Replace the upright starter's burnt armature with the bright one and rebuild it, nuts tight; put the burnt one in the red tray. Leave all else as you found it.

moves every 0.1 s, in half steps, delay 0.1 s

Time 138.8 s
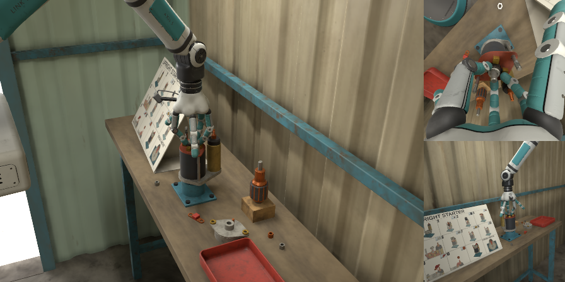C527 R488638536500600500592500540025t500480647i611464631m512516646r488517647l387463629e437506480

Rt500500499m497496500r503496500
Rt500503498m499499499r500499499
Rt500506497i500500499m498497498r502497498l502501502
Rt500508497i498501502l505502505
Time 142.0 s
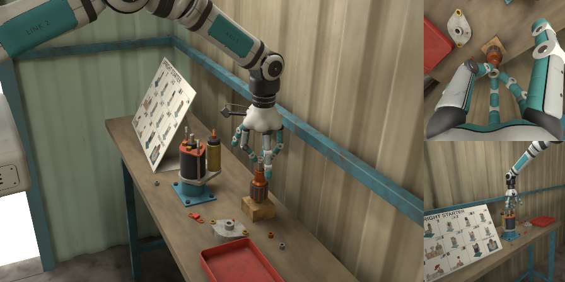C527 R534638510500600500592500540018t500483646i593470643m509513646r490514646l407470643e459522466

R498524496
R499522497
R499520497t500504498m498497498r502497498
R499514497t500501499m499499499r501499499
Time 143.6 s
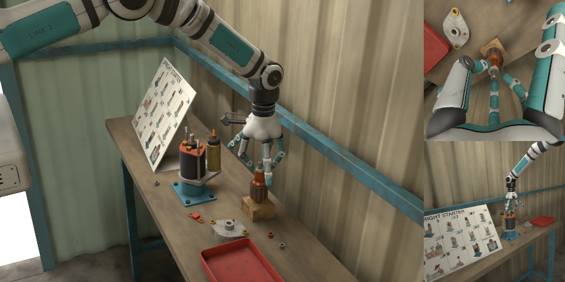C527 R534642510500600500592500540034t500475647i609465633m514520646r485520646l392465633e460525467

R498438496i503499497l496499496
R498428496
R497418498t500498500m501501500r499501500l497499497
R485426505t500495500m503504500r497504500
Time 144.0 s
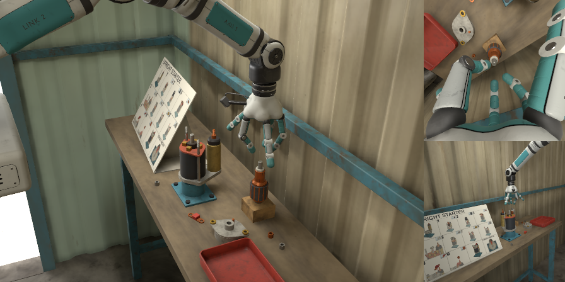C527 R534628510500600500592500540034t500475647i612463629m515520646r485520646l390464632e457517465

R470444514t500491500m505507500r495507500
R442464530t500489500m507509500r494509500
R416480544t500489500m507510500r493510500
R402496552t500489500m507510500r493510500
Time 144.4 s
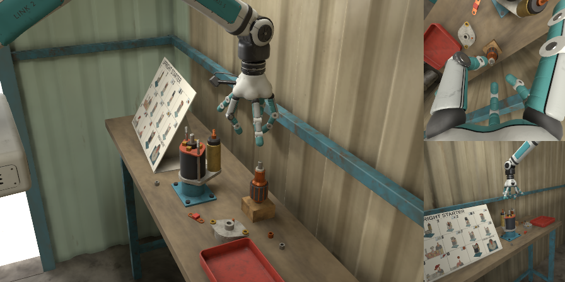C527 R525618515500600500592500540053t500465647i613463629m520527646r480528646l389464631e451508465

R399510553t500489500m507510500r493510500
R403522550t500489500m507510500r493510500
R406532550t500491500m506508500r494508500
R411546546t500494500
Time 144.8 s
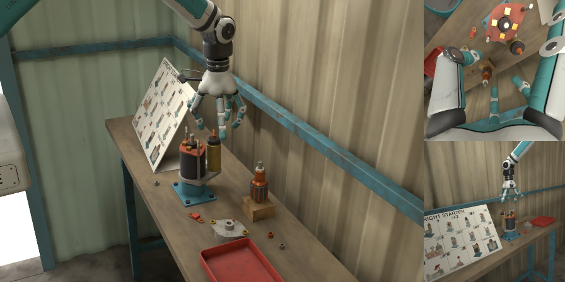C527 R503621527501600499592500540081t500451647i613463629m528539646r472539646l388464630e441501470

R421556540
R444562526
R468560513
R486550503
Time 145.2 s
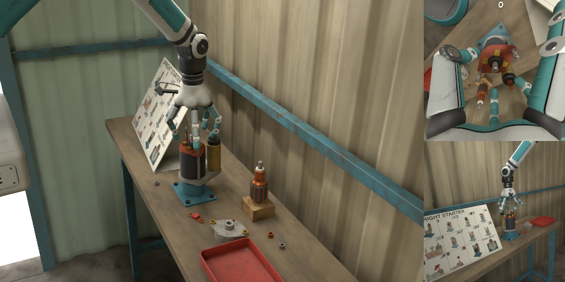C527 R488634535500600499592500540089t500447647i613463629m531542646r469543646l388464630e436503478

R496538500
R499534497
R499530497t500502500m499499500r501499500l499500499
R499518497t500505500m497496500r503496500
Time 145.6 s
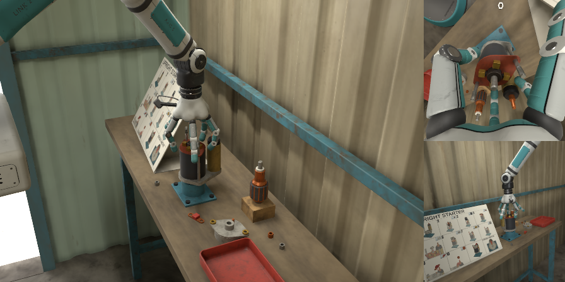C527 R487643536500600499592500540089t500447647i613463629m531543646r469543646l388464630e438509481

R499506497t500505500
Rt500505500m497496500r503496500l498499498
Rt500505500m497496500r503496500
Rt500506500m497496500r503496500
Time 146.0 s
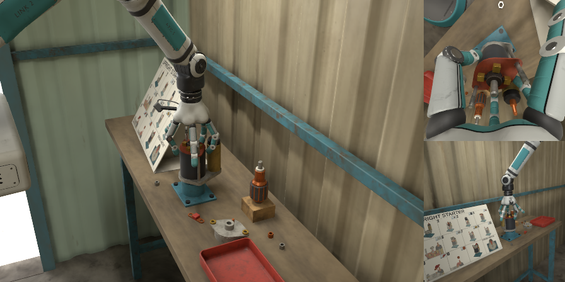C527 R488645536500600499592500540079t500453647i613463629m528539646r472539646l389464631e439511482

Rt500506500m497496500r503496500
Rt500501500m497496500r503496500
Rt500506498m498497499r502497499
Rt500517494i496501504m492489496r508489496l502501502
Rt500527490i494502505m487482493r513482493l505502504
R499492497t500529488i494502505m486480491r514480491l508503506
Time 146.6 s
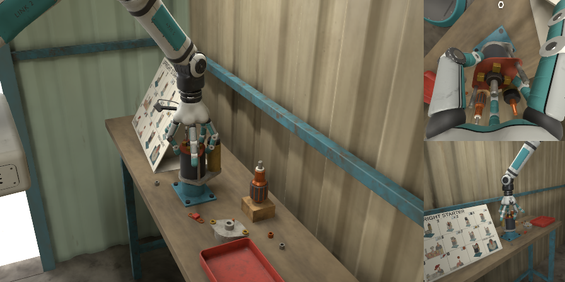C527 R488645536500600499592500540071t500457647i612464630m525535646r474535646l388464630e439511482

R499470497i494502505r515479491l508502506
R499444497i494502505m486480491l504501503
R499424497i494502505l501500501
R499412497i494502504r514479491
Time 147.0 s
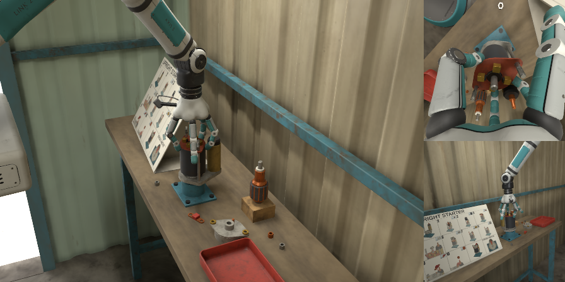C527 R488640536500600500592500540069t500458646i605466636m525535646r475536646l401468640e437507480

R499412497i495502503l499500499
R499418497
R499422497i495502503
R502420497i494502503l503501502
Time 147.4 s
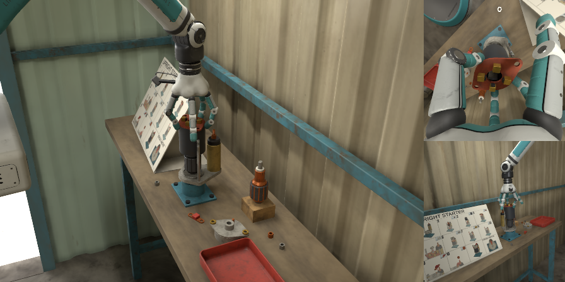C527 R487623536500600500592500540069t500458646i598468641m525535646r475536646l401468640e433498475

R506416490500494500500
R515418476500484500500i496501502l504501502
R534436453500474500500i496501502m485480491l502501501
R553462434500466500500
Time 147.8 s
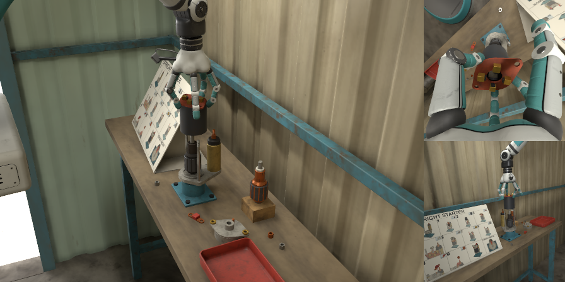C527 R489607534500600500589500545069t500458646i592470644m525535646r475536646l404469642e429491469

R560506426500458500500l503501501
R555548430500450500500
R543584442500448500500
R532602456500448500500l504501502
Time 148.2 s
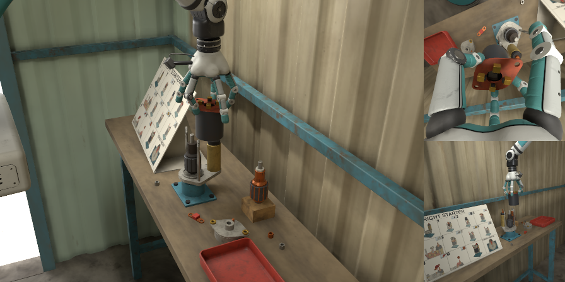C527 R501608519500600500571500570069t500458646i590471645m525535646r475535646l407470643e435491464

R520612468498450499500
R515614476499456497500
R509616485501472498500
R506614487501486498500
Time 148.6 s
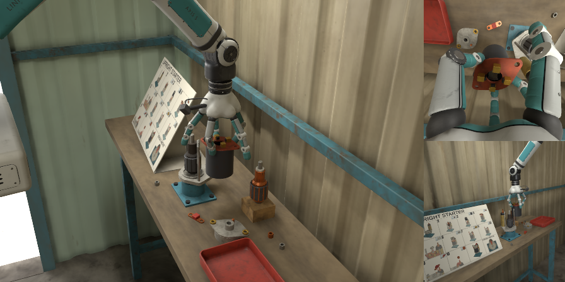C527 R507633512500600500540500591069t500458646i589471645m525535646r475535646l410471645e445503467

R503602492
R500582496
R498558496
R498540496t500521492m489484494r511483494
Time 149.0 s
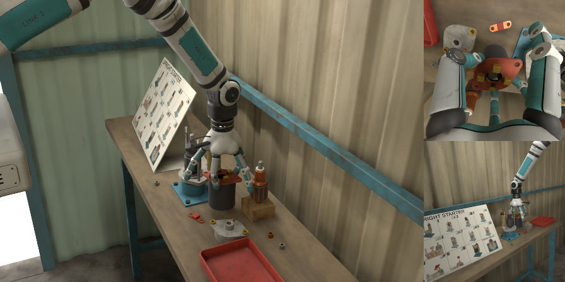C527 R508657511500600500534500594069t500458646i589471645m525535646r475535646l411471645e453517471

R498518499t500507498m496495499r504494499
R498502499t500499500m500501500r500501500
Rm500501500
Rm500501500r500501500
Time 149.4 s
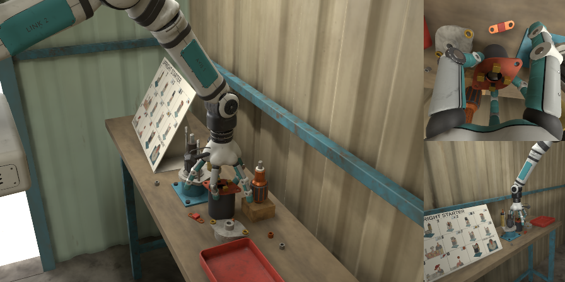C527 R508662511501600500535500594071t500457646i589471645m525535646r474536647l411471645e454521472

R499500497t500500499m500501500r500501500
Rt500498500m502502500r498502500
Rt500493500i508497496m504505500r496505500l492497496
Rt500490500i513496492m505506500r495506500l487496492
Rt500493500i516495490r496504500l485495491
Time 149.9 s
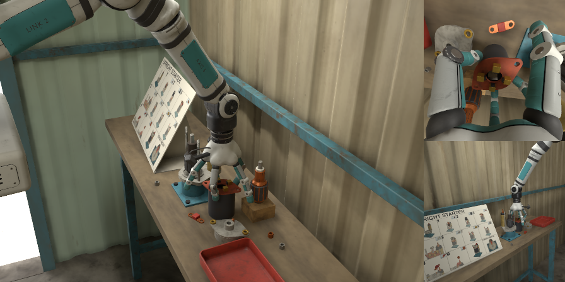C527 R508663511501600500535500594081t500451646i593470643m528539646r472540647l407470644e454522472

R498494496t500497500i513496491r498502500l487496491
R498478496i511496492l489496491
R498458499t500502500i508497493m499498500r501499500l492497493
R498446499500506500500t500505500m497495500r503496500
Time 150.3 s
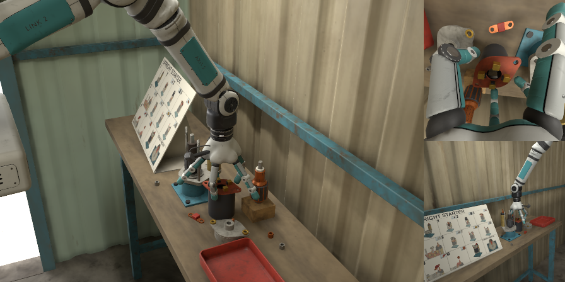C527 R508660511501600500535500594090t500446646i610464632m531543646r469542646l392465633e454520472

R494438501499512502500t500508500m495493500r505493500
R483424516499526502500t500510500m494491500r506491500l499500499
R471412532500542500500t500511500m493491500r507490500
R459412547500552500500t500511500m493490500r507490500
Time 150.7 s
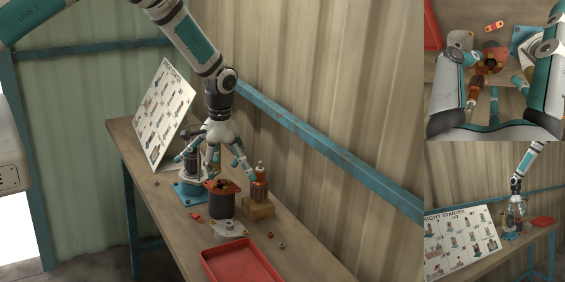C527 R506645514500600500549500587071t500456646i611464631m525535647r474535647l388463629e449511470

R448422557502556501500t500511500m493490500r507490500
R443440566502556501500t500503500m499499500r501499500
R441462569500554500500t500509497i500500499m495494497r505493497l502501502
R449494560499544502500t500501500i502500498m499499500r501499500l500501500
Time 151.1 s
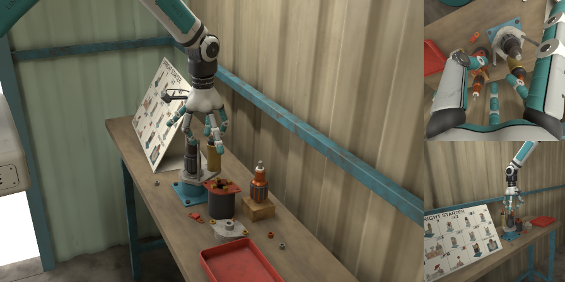C527 R494630527501600500580500560051t500466646i611464631m519527647r480527647l387463629e439501472

R462524542501532503500t500503501m498497501r502497501l499500500
R479540522502522501500t500500501m500500501r500500501l499500499
R491544506501512498500t500514494i501500499m493489495r508489495l504501503
R498538499t500501500i503499497m499499500r501499500l501500501
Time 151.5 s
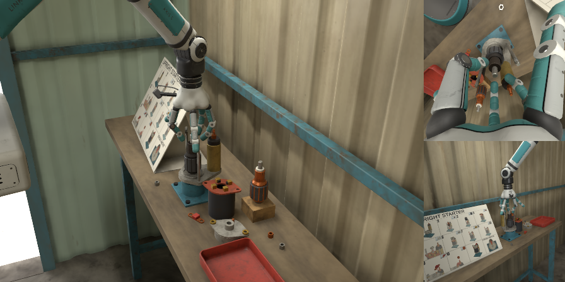C527 R488636536500600499591500540044t500470646i610465632m517524647r482524647l388464630e436504478

R499532497502502501500t500503499i503499498m498497499r502497499l499499499
R499518497t500508497i501499499m495493497r505493497l499499499
Rt500499501i503499497m500500501r500500501l497499497
Rt500499503m500500502r500500502
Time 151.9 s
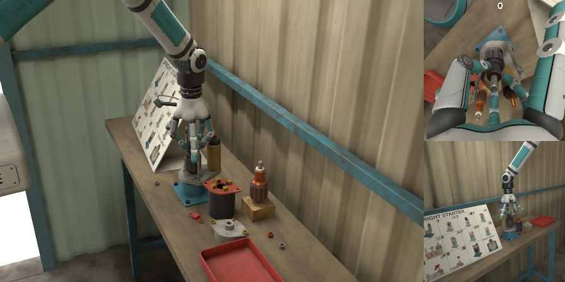C527 R488642536500600500592500539026t500479643i610464631m513517644r487517644l390464632e438509481

Rt500498502m501502501r499501501
R499498497t500514493i497501502m493490494r507490494l502501502
Rt500525484i494502505m486481487r514481487l506502505
Rt500496502i501499499m502503502r498503502l499500499
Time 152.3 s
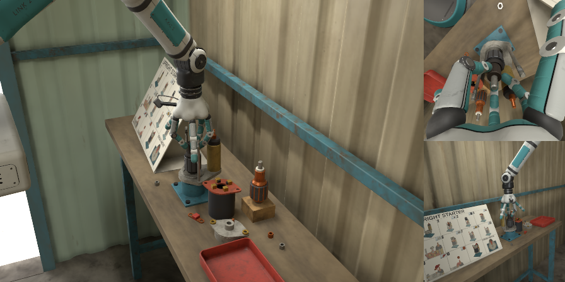C527 R487642536500600500592500539024t500481643i610464631m512516644r488516644l389464631e438509481

Rt500504499i501500499m498497499r503496498l500500499
Rt500516491i497501503m492489493r510488492l503501503
Rt500525483i494502505m486482486r515481485l506502505
R499494497t500523484i494502505r514482486l506502505
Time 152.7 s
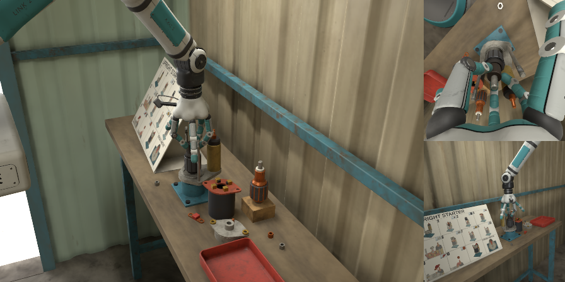C527 R487642536500600500592500539022t500481644i609465633m512515644r488516644l391465633e438509481

R499472497t500523484i494502505m486482487r514481486l506502505
R499444497i494502504l506502504
R499418497i494502504l506502504
R499398494m486483486l505501503
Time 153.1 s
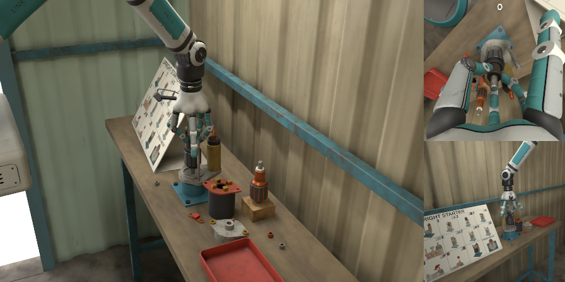C527 R488635536500600500592500539022t500482643i601467639m511515644r488515645l399467639e437505479

R501386491i494502503r515481485l506502504
R504380486
R509380475t500523485i494502503l505502503
R510382464i494502503l502501501
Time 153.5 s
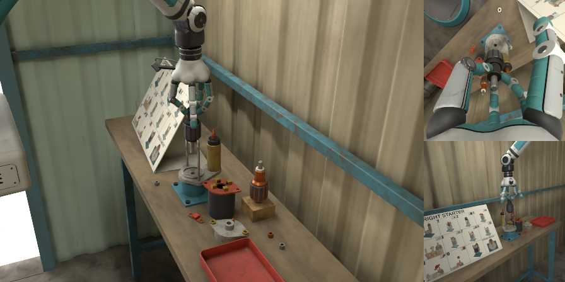C527 R488612534500600500592500539022t500482643i595469642m511515644r488515645l405469643e431494472

R514390447497496501500
R519400434494492501500l501500500
R524420419490486501500
R528440405486480500500l502500501
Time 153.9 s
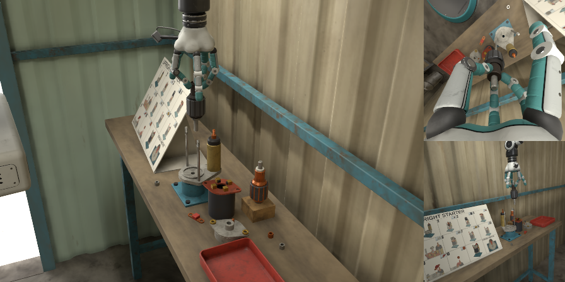C527 R492590522500600498590501543022t500482644i590471645m511515644r488515645l407470644e425484461

R532466395480474502500l503501501
R534486392479470503500
R534508392478468505500
R532524391475468506500
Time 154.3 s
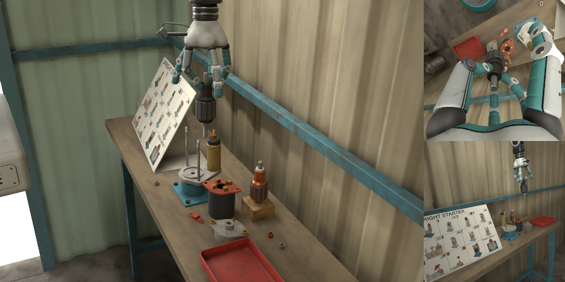C527 R499585499500599485579510560022t500482644i590471645m511515644r488516645l411471645e425480453

R532536395474466508500
R530546399475464510500
R529554403474464512500
R529560407473464514500
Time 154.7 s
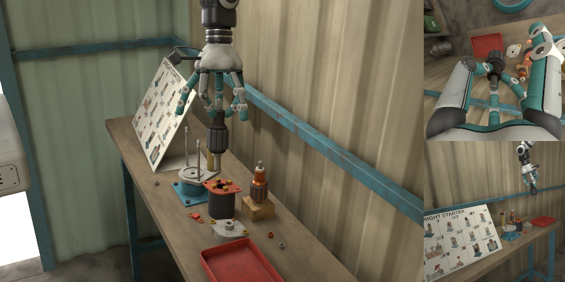C527 R506594476499594467560527575021t500482644i590471645m511515644r488515645l411471645e430482451

R527568411474466515500m485484486
R525574414474468515500
R523578420475468517500
R522584427475470517500
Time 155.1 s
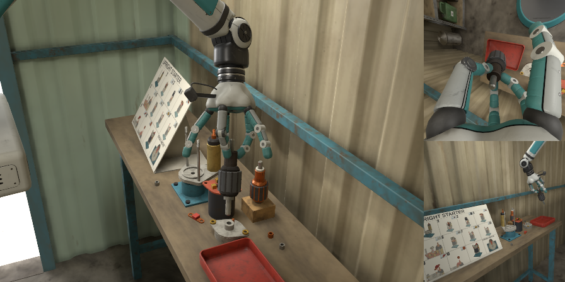C527 R512610457499587450536547581021t500482644i590471645m511515644r488515645l411471645e441490452

R520590430477472519500
R517594438478474517500
R514596450481478516500
R508594465484480514500
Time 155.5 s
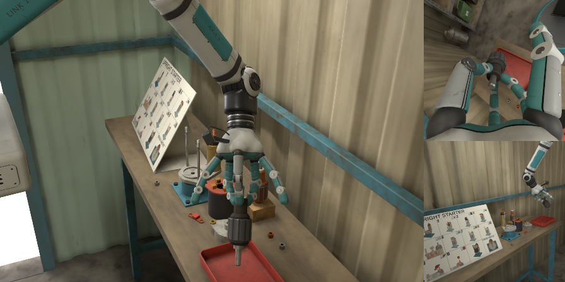C527 R517630442498578437513563577021t500482644i590471645m511515644r488515645l411471645e453503454

R504578479488486509500
R499554490492492505500m486485487r516482484
R498526499496496502500
R497504501
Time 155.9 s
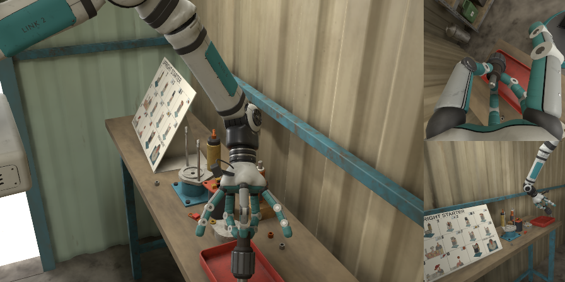C527 R518645438499573432502568573021t500482644i590471645m511515644r488516645l411471645e461517456

hold
hold
hold
hold
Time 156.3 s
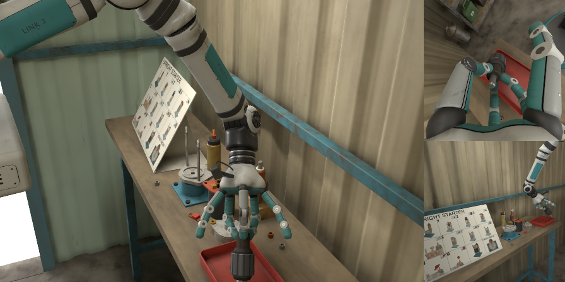C527 R518646439499573432501568573022t500482644i590471645m511515644r488516644l411471645e462518457

R498496499496500500500
R497496501
hold
hold
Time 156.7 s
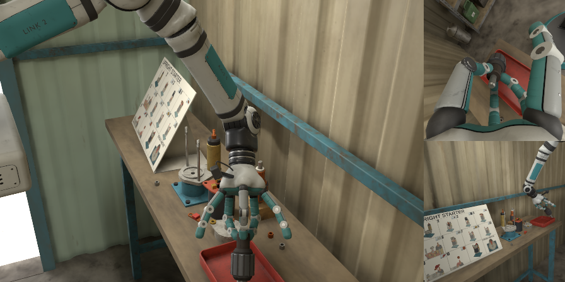C527 R518646439499572431502569572022t500482644i590471645m511515644r488516644l411471645e462519457

R498494499
hold
R498498499
R499516502496500500500
R499534506491500499500
